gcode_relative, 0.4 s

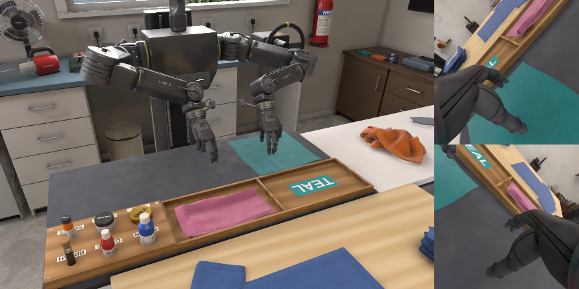R 459 -39 52, 1 0 -100, 100 9 1, 76, tips 13 -5 104, 20 84 105, 5 84 105, -8 34 55, -18 33 50. L 488 167 52, 1 0 -100, -99 14 -1, 76, tips 13 5 105, 20 -83 105, 5 -84 105, -8 -34 55, -18 -33 50. Base. Camera 1350 -360 618, -81 32 -49, 37 93 -1

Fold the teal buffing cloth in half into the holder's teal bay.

T1 G91 G1 X0.0 Y1.1 Z0.0 A-0.2 B0.0 C0.0 S76.1
T2 G91 G1 X0.0 Y1.1 Z-0.2 A-0.2 B0.0 C0.0 S75.9
M100 (base) -3.9 101.5 0.1
